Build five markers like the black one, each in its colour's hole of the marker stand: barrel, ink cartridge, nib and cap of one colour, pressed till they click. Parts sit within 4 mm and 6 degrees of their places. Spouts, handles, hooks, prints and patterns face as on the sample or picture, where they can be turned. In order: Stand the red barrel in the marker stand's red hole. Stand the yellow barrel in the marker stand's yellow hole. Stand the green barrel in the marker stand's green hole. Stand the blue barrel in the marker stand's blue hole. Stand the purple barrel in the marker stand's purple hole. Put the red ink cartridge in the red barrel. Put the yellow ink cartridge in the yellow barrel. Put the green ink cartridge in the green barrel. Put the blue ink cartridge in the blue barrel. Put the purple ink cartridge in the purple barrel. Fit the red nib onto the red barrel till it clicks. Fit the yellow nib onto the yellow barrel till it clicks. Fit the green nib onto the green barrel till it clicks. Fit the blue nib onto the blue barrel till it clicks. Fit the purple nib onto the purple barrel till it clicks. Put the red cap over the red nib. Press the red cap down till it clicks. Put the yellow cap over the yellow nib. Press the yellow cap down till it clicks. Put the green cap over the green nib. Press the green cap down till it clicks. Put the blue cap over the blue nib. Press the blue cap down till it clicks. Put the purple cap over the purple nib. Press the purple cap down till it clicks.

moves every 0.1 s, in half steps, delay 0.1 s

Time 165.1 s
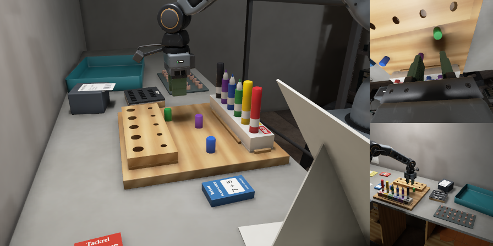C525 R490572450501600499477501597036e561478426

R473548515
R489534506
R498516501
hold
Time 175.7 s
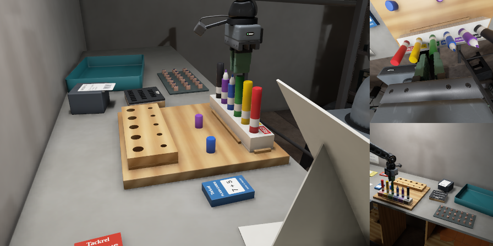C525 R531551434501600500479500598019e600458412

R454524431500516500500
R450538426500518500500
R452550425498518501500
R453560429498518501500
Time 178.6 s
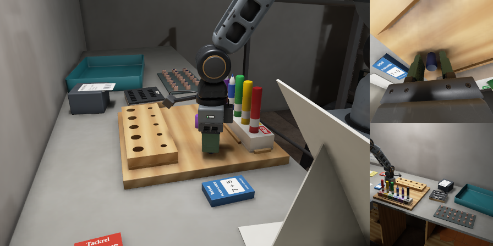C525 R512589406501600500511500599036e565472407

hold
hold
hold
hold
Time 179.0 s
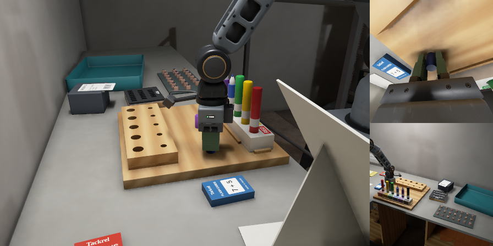C525 R512589406501600500511500599022e565472407

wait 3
R500482500
R500460500500498500500
R501430504500494500500
R503412509500490500500
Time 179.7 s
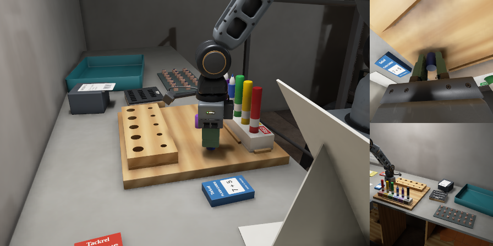C525 R512586406501600500511500599021e567471407

R509402527500486500500
R517406545500484500500
R525418563499484498500
R532430576499484498500
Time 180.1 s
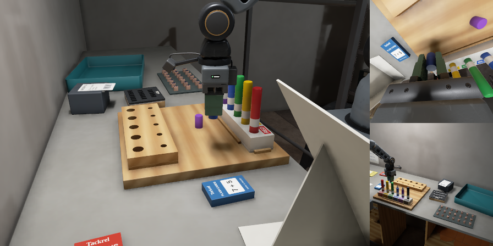C525 R514567411500600500502500600021e580463410

R535442585502484499500
R537450591502484499500
R538458595502484499500
R536464596500484500500
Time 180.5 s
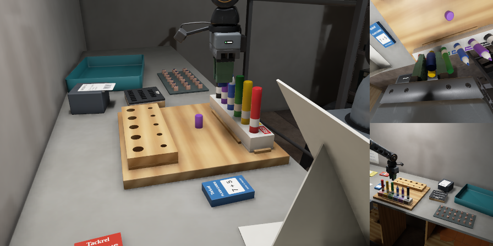C525 R521553428500600499490501600021e592459413

R533474588502484499500
R529484575502486499500
R518502549502490499500
R508516525
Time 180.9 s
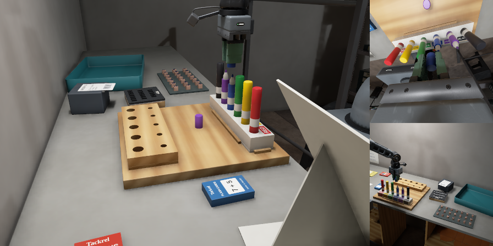C525 R528547445500600499479501598021e597458415

R503516508
R501506502500498500500
hold
hold
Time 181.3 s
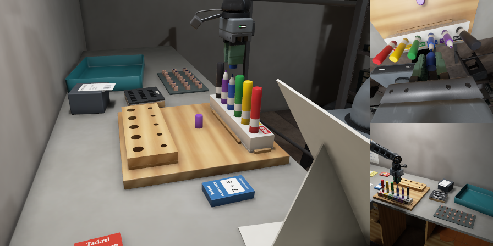C525 R530550448500600500476501597021e596459416

R500508500
R500518500
R500528500
R498534501
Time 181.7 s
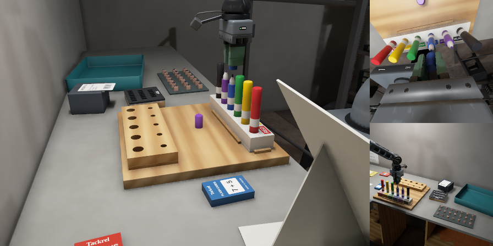C525 R530551448500600499476501597021e596459416

R500534500
R500534500
R500530500
R500524500
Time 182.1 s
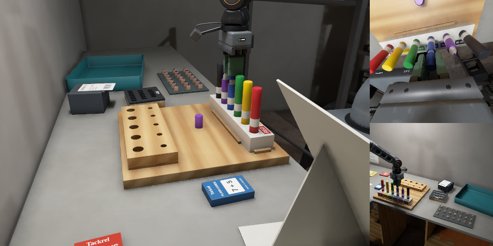C525 R530559448501600499476501597021e591460418

R500514500
hold
hold
R500500500
hold
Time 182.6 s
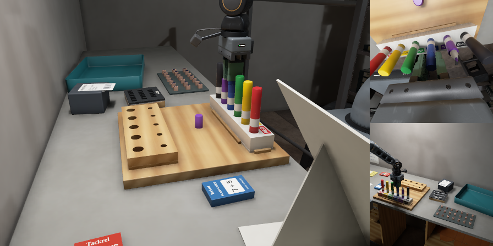C525 R530561448500600500476501597021e591460419

hold
hold
hold
hold
R500500500
hold
R500500500500500500515
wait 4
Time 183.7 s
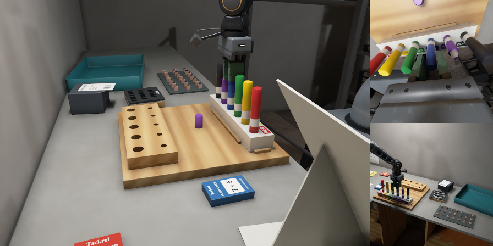C525 R530561448500600500476501597031e591460419

hold
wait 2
R500486500
R500472500
R499466498
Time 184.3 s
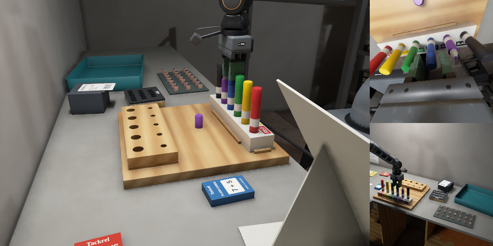C525 R530559448500600500476501597036e591460418

R499470498
R500482500
hold
hold
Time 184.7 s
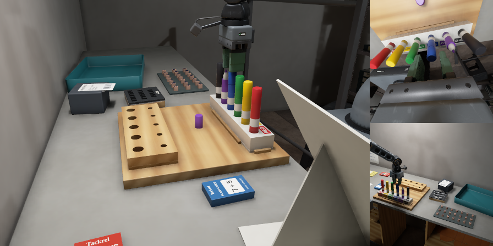C525 R530554448500600500476501597036e594459417

hold
R500500500500500500473
hold
hold
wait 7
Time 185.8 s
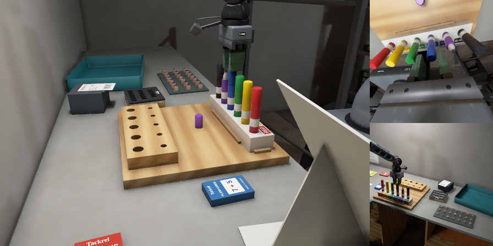C525 R530554448500600499476501597025e594459417

hold
hold
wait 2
R500506500
R500514500
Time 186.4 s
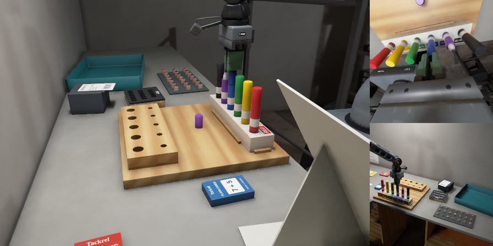C525 R530554448500600499476501597008e594459417

R500516500
R500514500
R500518500
R500522500
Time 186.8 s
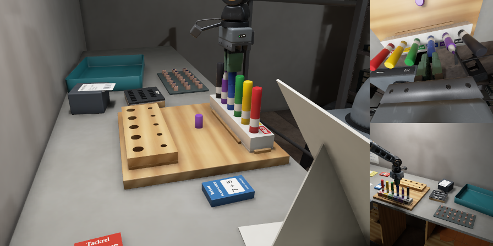C525 R529555448500600500476500597008e594459417

hold
R502518499
R502506499
R502496499
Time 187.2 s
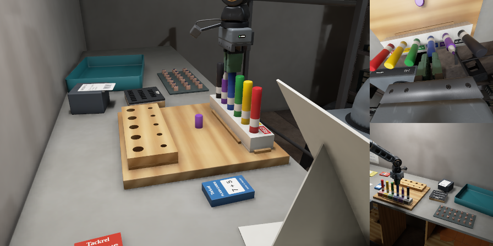C525 R529555448500600500476500597008e594459417

R500494500
R500494500
hold
hold
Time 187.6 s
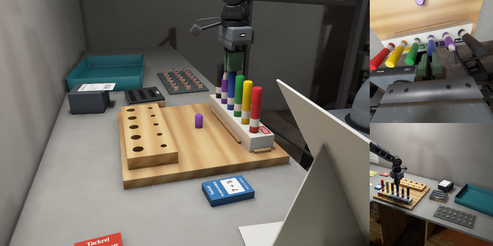C525 R530555448501600499476501597008e594459417

R497486497500506500528
R488476496500512500500
R469480489500520500500
R449496481500528500500
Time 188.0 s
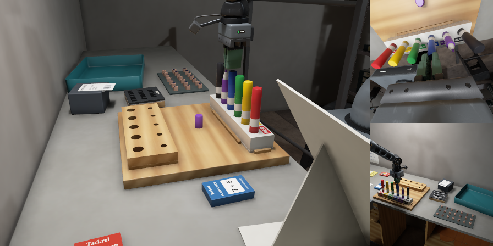C525 R528552448500600500480500598009e595459417

R433518476500532500500
R428538473500536500500
R430556473500536500500
R437566477500536500500
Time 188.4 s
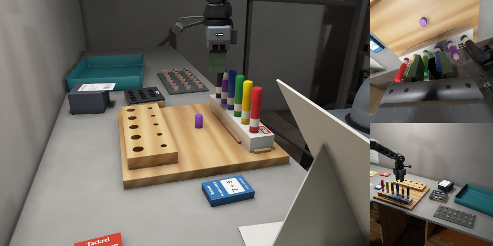C525 R514556443501600500506500600036e581464419

R459576484500536500500
R476584491501536502500
R491578497501534502500
R497564499498530501500
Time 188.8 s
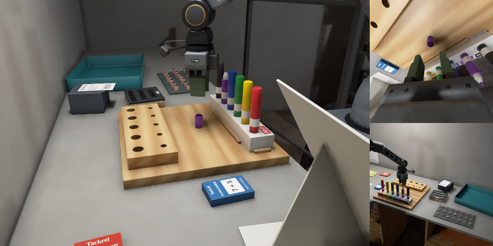C525 R507570440501600500528500596036e571469421

R501544502498522501500
R503528501500514500500
R502514499
hold
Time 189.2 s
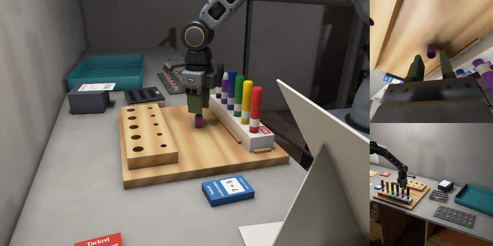C525 R507581440501600500544500590036e566473422

hold
hold
R500510500
R500522500
R500532500
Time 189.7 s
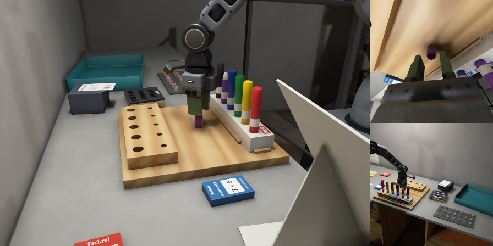C525 R507581440501600500544500590036e565473422

R500534500
R500528500
R500520500
R500510500
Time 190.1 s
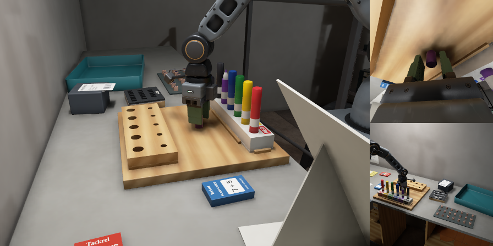C525 R507588440501600500544500590036e562476423

hold
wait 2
R500500500500500500464
hold
hold
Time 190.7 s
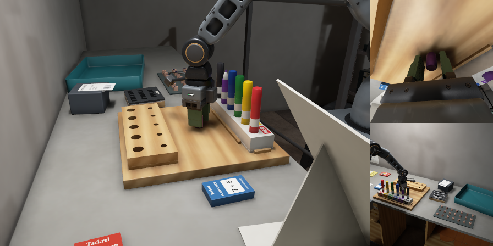C525 R507589440501600500544500590036e561477424

hold
hold
hold
hold
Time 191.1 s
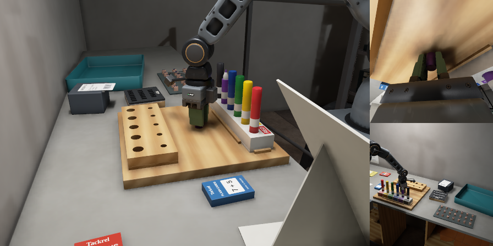C525 R507589440501600500544500590021e561477424

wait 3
R500480500500498500500
R500458500500494500500
R500426500501486502500
R501406502500476500500
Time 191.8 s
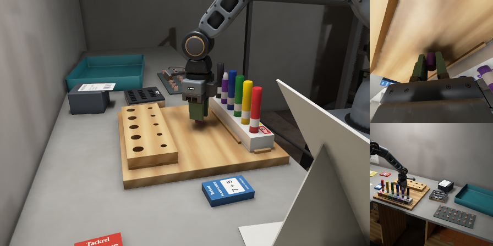C525 R507584440501600500542500591021e564475423

R509394509500468500500
R520394523500464500500
R536404539500462500500
R549414551499462498500
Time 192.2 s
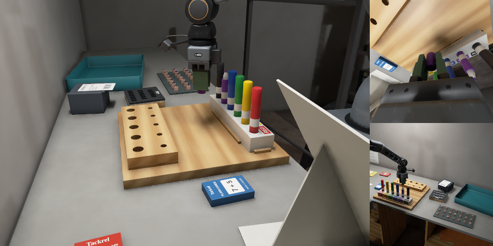C525 R509562443500600500520500598021e575467420

R560426560499462498500
R561438564500464500500
R558462559500464500500
R546486550501466497500
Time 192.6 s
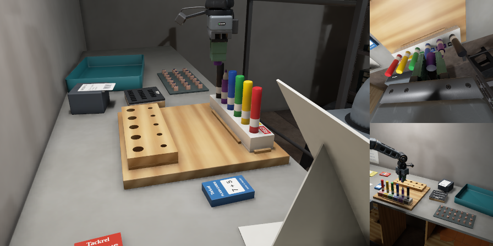C525 R521547455500600499493501600021e588461420

R529510530501476497500
R513522513502486499500
R503518503500492500500
hold
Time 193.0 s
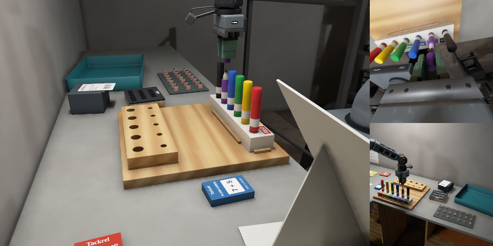C525 R527549460501600499477501597021e591461421

R500500500500500500500
hold
hold
R498510501
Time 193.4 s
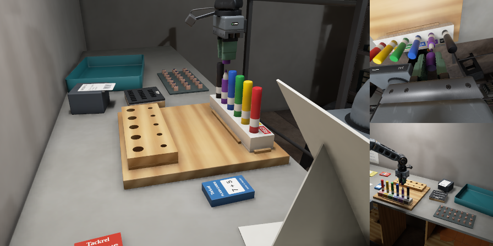C525 R527549460501600499476501597021e591461421

R498518501
R500528500
R500532500
R501536502
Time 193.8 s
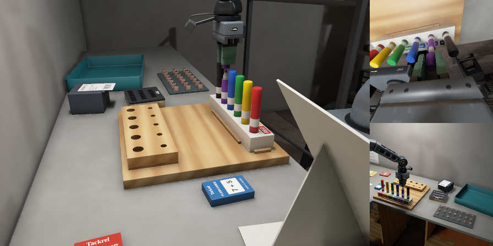C525 R527554460501600499477501597021e589461422

R501534502
R500530500
R500524500
R500514500
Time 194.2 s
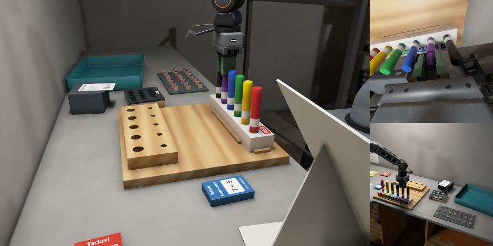C525 R527560461501600499477501597021e587463424

hold
hold
hold
R500500500
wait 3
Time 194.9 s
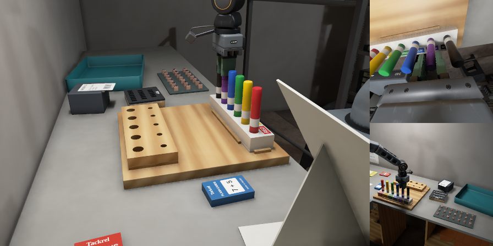C525 R527561461501600499477501597021e586463424

hold
hold
R500500500
hold
R500500500500500500515
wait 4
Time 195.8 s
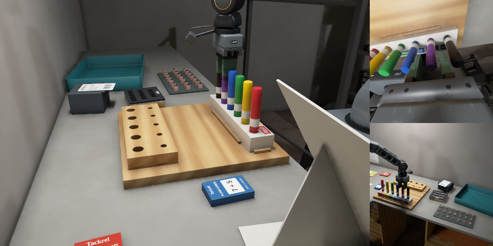C525 R527561461501600499477501597036e586463424

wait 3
R500486500
R499472498
R499466498
R500472500
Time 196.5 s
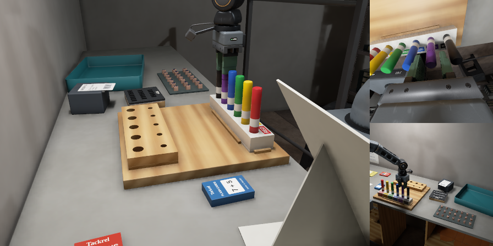C525 R527558461501600499477501597036e587462423

R500482500
hold
hold
hold
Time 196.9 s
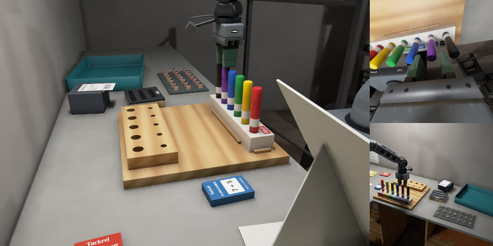C525 R527554460501600499477501597036e589461422

R500500500500500500473
hold
hold
hold
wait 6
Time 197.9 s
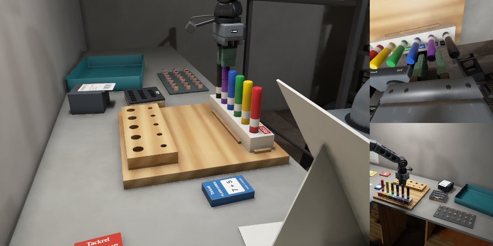C525 R527554460501600499477501597017e589461422

hold
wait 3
R500508500
R500514500
R500516500
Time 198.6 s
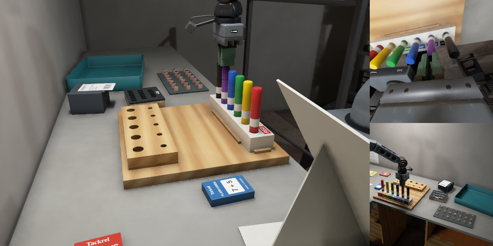C525 R527555460501600500477501597008e589462422

R500514500
R500518500
R500520500
hold
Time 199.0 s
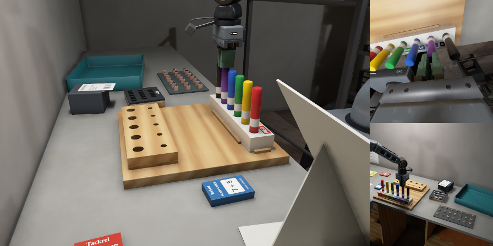C525 R526555460500600500477500597008e588462423

hold
R502506499
R502496499
R500494500
R500494500
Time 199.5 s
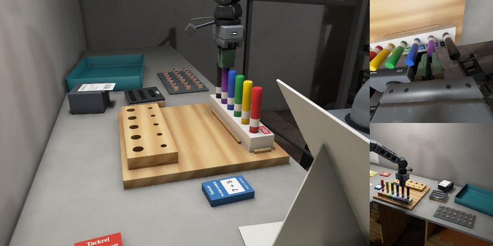C525 R526555460501600499477501597008e589462423

hold
hold
R504486499500500500538
R507470496
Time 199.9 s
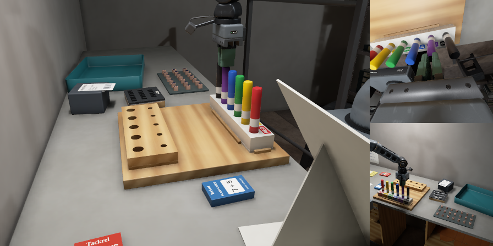C525 R526554460501600499477501597008e589461422

R518452490
R527444485
R530446484
R527460487
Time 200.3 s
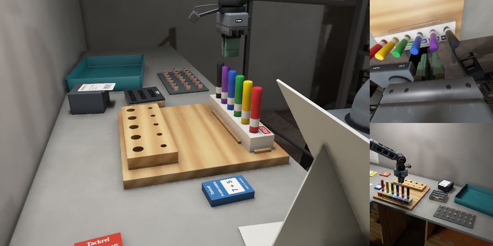C525 R530544458500600500477500597019e597459417

R518484492
R509504495
hold
R500506500
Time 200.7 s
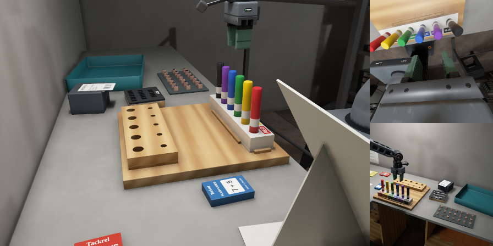C525 R534541456501600500477501597046e600458416

hold
hold
hold
hold
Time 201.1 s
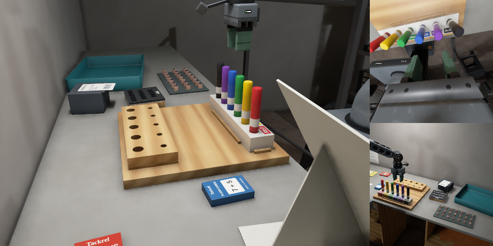C525 R534542456501600499477501597046e600458416

hold
hold
hold
hold
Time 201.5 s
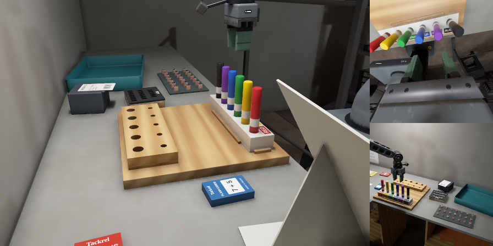C525 R534542456501600499477501597046e600458416

hold
hold
hold
hold
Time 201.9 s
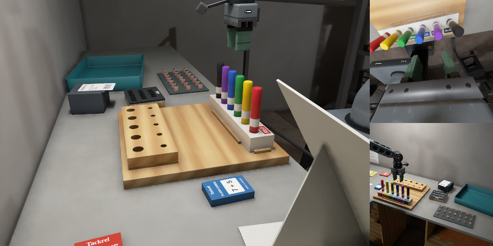C525 R534542456501600499477501597046e600458416

done
